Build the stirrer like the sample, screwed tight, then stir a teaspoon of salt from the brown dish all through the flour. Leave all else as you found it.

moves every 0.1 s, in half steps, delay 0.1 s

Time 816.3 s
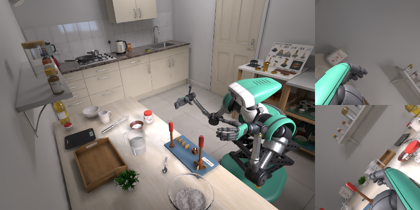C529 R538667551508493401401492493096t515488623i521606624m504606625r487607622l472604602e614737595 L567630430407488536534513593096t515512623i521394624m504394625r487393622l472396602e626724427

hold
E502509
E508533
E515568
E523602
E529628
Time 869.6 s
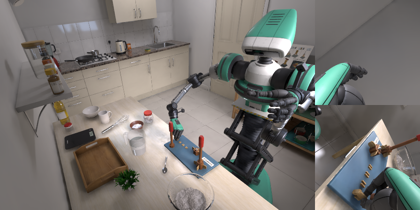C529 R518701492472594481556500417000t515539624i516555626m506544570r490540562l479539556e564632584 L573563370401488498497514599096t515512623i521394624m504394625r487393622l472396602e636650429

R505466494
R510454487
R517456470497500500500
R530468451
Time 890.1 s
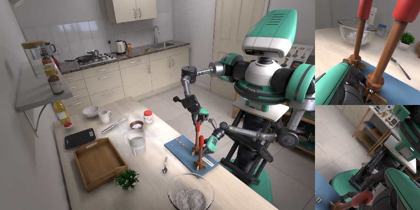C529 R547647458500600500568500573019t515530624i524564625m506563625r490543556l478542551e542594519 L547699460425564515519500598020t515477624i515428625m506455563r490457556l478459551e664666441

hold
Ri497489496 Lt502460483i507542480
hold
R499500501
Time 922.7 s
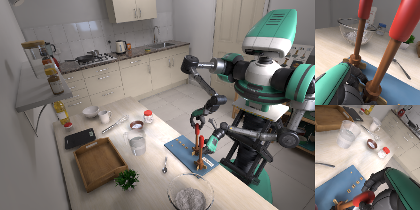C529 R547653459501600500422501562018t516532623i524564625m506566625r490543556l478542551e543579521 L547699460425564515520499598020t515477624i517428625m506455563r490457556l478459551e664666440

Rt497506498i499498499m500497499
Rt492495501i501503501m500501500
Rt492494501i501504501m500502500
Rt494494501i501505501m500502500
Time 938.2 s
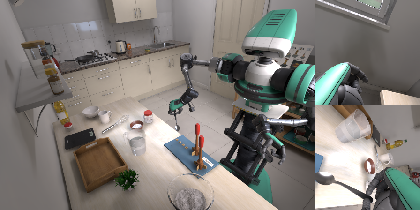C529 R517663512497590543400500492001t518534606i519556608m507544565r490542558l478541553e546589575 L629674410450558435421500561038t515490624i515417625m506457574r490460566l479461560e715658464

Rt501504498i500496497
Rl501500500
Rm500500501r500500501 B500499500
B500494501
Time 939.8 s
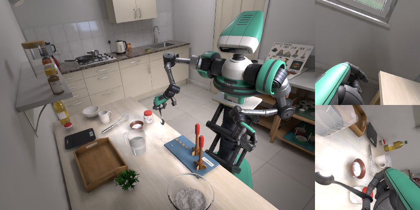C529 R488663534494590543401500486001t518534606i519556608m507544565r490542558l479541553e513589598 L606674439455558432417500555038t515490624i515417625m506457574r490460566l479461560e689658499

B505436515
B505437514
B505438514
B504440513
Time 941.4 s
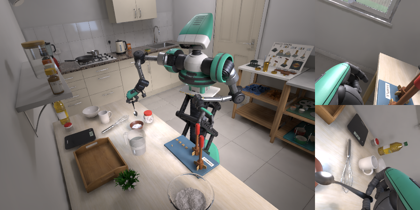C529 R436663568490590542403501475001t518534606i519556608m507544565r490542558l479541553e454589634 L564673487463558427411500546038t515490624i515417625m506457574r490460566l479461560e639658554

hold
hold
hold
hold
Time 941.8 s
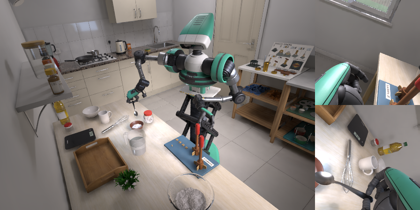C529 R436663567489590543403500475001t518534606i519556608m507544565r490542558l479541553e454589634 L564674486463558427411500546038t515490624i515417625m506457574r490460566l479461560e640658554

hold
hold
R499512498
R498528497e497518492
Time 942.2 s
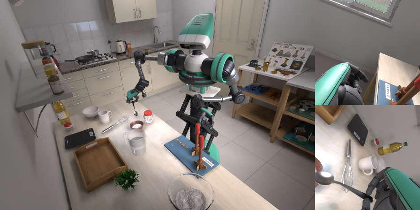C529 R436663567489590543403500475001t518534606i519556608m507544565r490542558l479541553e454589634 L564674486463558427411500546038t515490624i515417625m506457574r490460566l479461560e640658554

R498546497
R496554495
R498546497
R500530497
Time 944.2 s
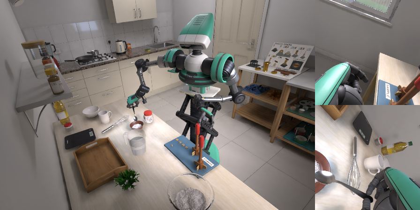C529 R436675566489590543403500474001t518534606i519556608m507544566r490541559l478541554e456609636 L564673486463558427411500546038t515490624i515417625m506457574r490460566l479461560e640658554

R500498500e512536509
Re513538508
R499498498500498503500e515540506
Re518542507
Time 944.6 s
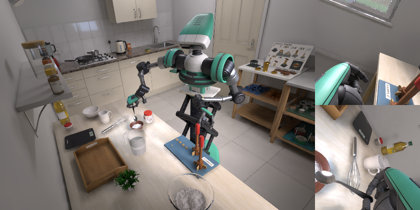C529 R436675566489590542403501475001t518534606i519556608m507544566r490541559l478541554e458616637 L564674486463558427411500546038t515490624i515417625m506457574r490460566l479461560e640659554

Re520544503
R502500499e521546502
Re524550499
R500500497e527554500
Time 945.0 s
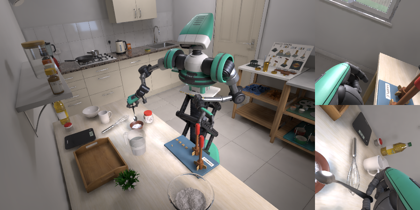C529 R436675566489590542403500474001t518534606i519556608m507544566r490541559l478541554e462624638 L564674486463558427411500546038t515490624i515417625m506457574r490460566l479461560e640658554

Re532556496
R500498497501498502500e535560494
Re541560492
R502500499e546562488
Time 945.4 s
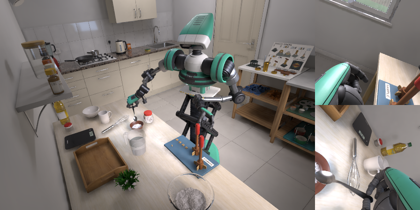C529 R436675566489590542403500474001t518534606i519556608m507544566r490541559l478541554e468635638 L564673486463558427411500546038t515490624i515417625m506457574r490460566l479461560e640658554

R500506500505500504500m500500501e543554483
R502518503513500508500e527538483
R504530502517498510500
R503540500517498510500
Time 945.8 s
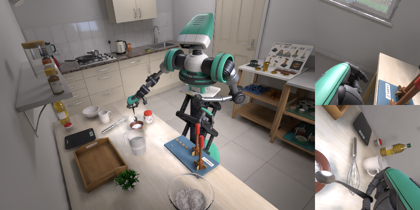C529 R436676566487588546403499474001t518534606i519556608m507544567r490541559l478541554e476646635 L564674486463558427411500546038t515490624i515417625m506457574r490460566l479461560e640658554

R501542502508498507500
R500538503494498502500
R500534503479498495500
R500530503468500491500
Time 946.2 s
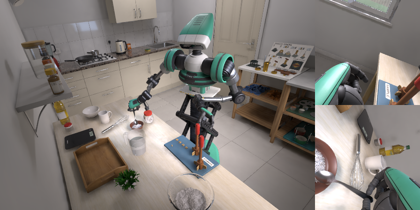C529 R436684567483585550404496473001t518534606i519556608m507544567r490541559l478541554e477648635 L564674486463558427411500546038t515490624i515417625m506457574r490460566l479461560e640658554

R501528502466500491500
R502528499466500491500
R504528492468498491500
R503526488471498491500
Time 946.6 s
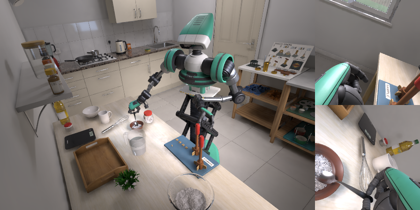C529 R436690566488594531404496474001t518534606i519556608m507544567r490541559l478541554e481647643 L564673486463558427411500546038t515490624i515417625m506457574r490460566l479461560e640658554

R504522485474500492500
R504518482475500493500
R504514485472500493500
R504512489464498492500
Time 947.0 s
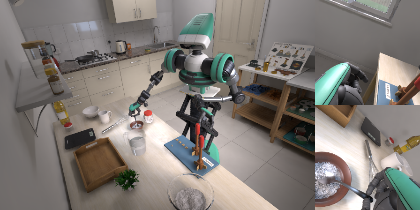C529 R437695563493599513403497475001t518534606i519556608m507544567r490541559l478541554e484647647 L564674486463558427411500546038t515490624i515417625m506457574r490460566l479461560e640658554

R502510496456498488500
R502512503453498487500e529476553
R499508508452500486500
R497504510452500486500
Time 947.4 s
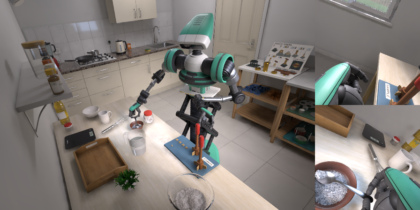C529 R438698561500599485403497475001t518534606i519556608m507544567r490541559l478541554e490644656 L564673486463558427411500546038t515490624i515417625m506457574r490460566l479461560e640658554

R499502508452498486500
R499504506452498489500
R501506502452500489500
R500506500452500486500
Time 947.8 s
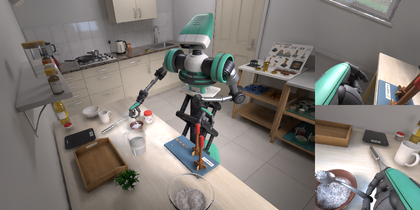C529 R438699562509588454403497476001t518534606i519556608m507544567r490541559l478541554e496640664 L564674486463558427411500546038t515490624i515417625m506457574r490460566l479461560e640658554

R499504498459500488500
R499504498467500492500
R502504499479500495500
R500500500490500497500
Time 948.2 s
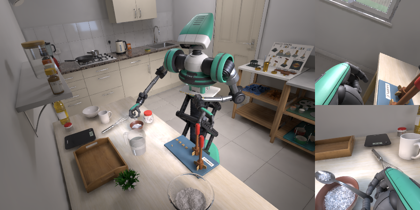C529 R438699561514571431403498477001t518534606i519556608m507544567r490541559l478541554e498638667 L564674486463558427411500546038t515490624i515417625m506457574r490460566l479461560e640658554

hold
hold
R502500499
hold
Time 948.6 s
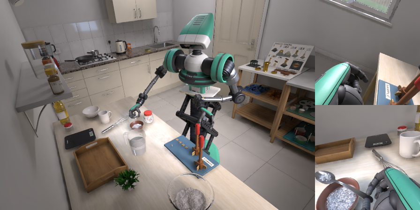C529 R438699561515568428403498477001t518534606i519556608m507544567r490541559l478541554e497637667 L564674486463558427411500546038t515490624i515417625m506457574r490460566l479461560e640658554

hold
R498494501510500503500
R500488503522500506500
R499478506536500511500
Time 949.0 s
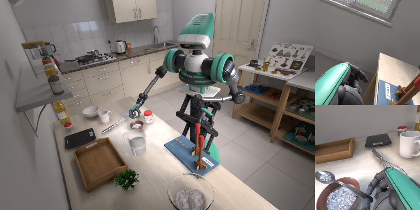C529 R438699561515569429403498477001t518534606i519556608m507544567r490541559l478541554e498638667 L564674486463558427411500546038t515490624i515417625m506457574r490460566l479461560e640658554

R499474508547500513500e492500496
R497470510551500515500e474494492
R496472511554500515500e460490487
R500478510554502515500r500500501l500499501e452492479
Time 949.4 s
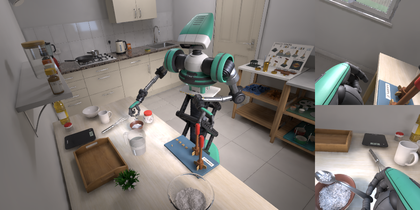C529 R437695563509587452403497476001t518534606i519556608m507544567r490541559l478541554e496638666 L564673486463558427411500546038t515490624i515417625m506457574r490460566l479461560e640658554

R502480506554502515500m500500501e446494470
R506484505554500515500
R508486504552500514500m500499502r500500501l501500501
R508492504543502511500
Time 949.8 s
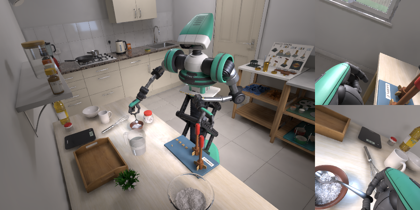C529 R437691566499599487403496475001t518534606i519556608m507544567r490541560l478540554e487637660 L564674486463558427411500546038t515490624i515417625m506457574r490460566l479461560e640659554

R506494501532502509500r500500501
R504498499518500504500t500504498l500500501
R503498500
R501500502m500501499r500500499l500500499
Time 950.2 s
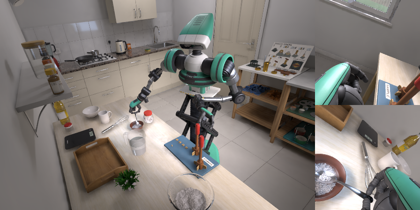C529 R438690567493599510403496474000t518534606i519556608m507543569r490541561l479540555e481640653 L564674486463558427411500546038t515490624i515417625m506457574r490460566l479461560e640659554

hold
Rr500500498
Rm500500499
hold
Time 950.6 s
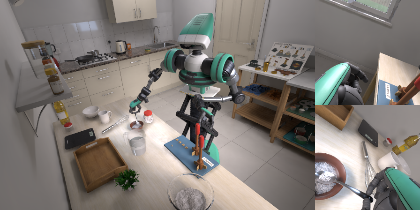C529 R438690567494599511403496474001t518534606i519556608m507544568r490541560l479540555e481640653 L564674486463558427411500546038t515490624i515417625m506457574r490460566l479461560e640658554

R503508500502500503500
R504516499506500505500
R506524498509498506500
R504526495506498505500
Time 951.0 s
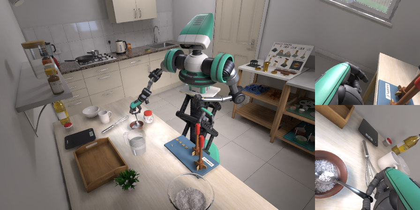C529 R439692567491599513404495474001t518534606i519556608m507544567r490541560l479540554e482641652 L564674486463558427411500546038t515490624i515417625m506457574r490460566l479461560e640658554

R500524490500498503500
R495518486494500499500
R494514482490500497500
R491512482485500496500
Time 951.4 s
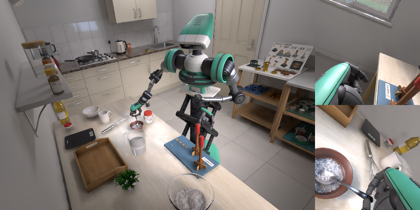C529 R439697565490599513404494473001t518534606i518556608m507544567r490541559l479540554e483643650 L564673486463558427411500546038t515490624i515417625m506457574r490460566l479461560e640658554

R493512483476500495500
R496512488468500491500
R501514494459498488500
R500514500453498487500e524474549
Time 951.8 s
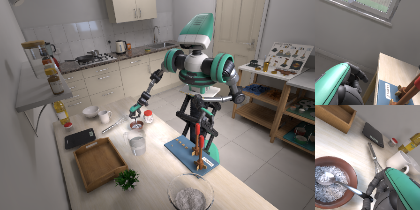C529 R438699561495600496404494474001t518534606i518556608m507544567r490541559l479540554e485644652 L564674486463558427411500546038t515490624i515417625m506457574r490460566l479461560e640658554

R500508507449498485500
R498500511450500487500
R498494514459500488500
R497492512470500493500
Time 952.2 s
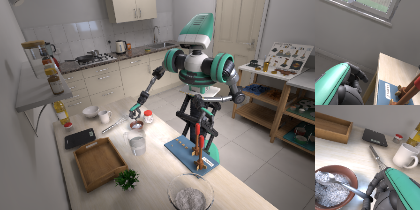C529 R438700562503593463403494476001t518534606i518556608m507544567r490541559l479540554e490638662 L564674486463558427411500546038t515490624i515417625m506457574r490460566l479461560e640658554

R498492507
R500496503494500499500
hold
hold
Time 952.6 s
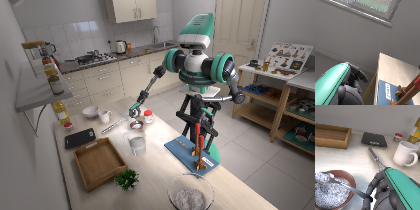C529 R437699563505589454403494477001t518534606i518556608m507544567r490541559l479540554e493636665 L564674486463558427411500546038t515490624i515417625m506457574r490460566l479461560e640658554

hold
hold
R500502497490500497500
R502504496481500494500
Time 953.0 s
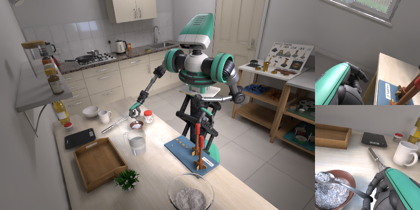C529 R437699563505588454403494477001t518534606i518556608m507544567r490541559l479540554e493636665 L564674486463558427411500546038t515490624i515417625m506457574r490460566l479461560e640658554

R502508496467500489500
R501508494459498488500
R500506497460500490500
R500504497470500493500
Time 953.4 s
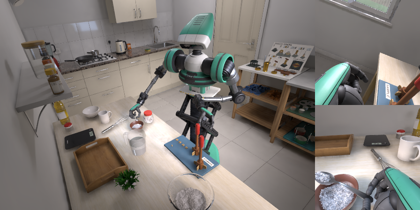C529 R438700561511575435403495478001t518534606i518556608m507544567r490541559l479540554e496637666 L564674486463558427411500546038t515490624i515417625m506457574r490460566l479461560e640658554

R500502497484500495500
hold
hold
hold
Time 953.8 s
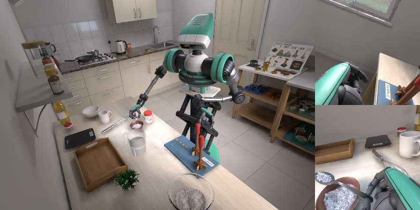C529 R438700560513567427402496479001t518534606i518556608m507544567r490541559l479540554e497637667 L564674486463558427411500546038t515490624i515417625m506457574r490460566l479461560e640658554

R500492503510500503500
R499486506522500506500
R499480506538500511500
R499476508548500514500e476482501
